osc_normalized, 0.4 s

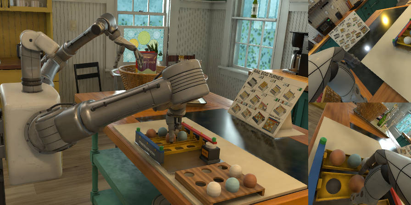R 572 -44 71, 0 0 -100, 50 87 0, 32, tips 13 17 134, 16 84 136, 7 47 80, -11 43 71. L 543 360 296, 0 0 -100, -94 34 0, 104, tips 9 10 133, 25 -112 135, 6 -113 135, -11 -113 131. Base. Camera -71 -1136 561, 44 86 -27, 89 -44 4

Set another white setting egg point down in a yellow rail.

[0.016, -0.054, 0.191, 0.000, 0.000, 0.000, 0.39, 0.000, 0.000, 0.000, 0.000, 0.008, 0.000, 0.000, 0.000, 0.000, 0.000, 0.000, 0.000, 0.000, 0.000, 0.000, 0.000, 0.000, 0.000, -1.00, 0.000, 0.000, 0.000, 0.000, 0.000, 0.000, 0.000, 0.000, 0.000, 0.000, 0.000, 0.000, 0.000, 0.000, 0.000]
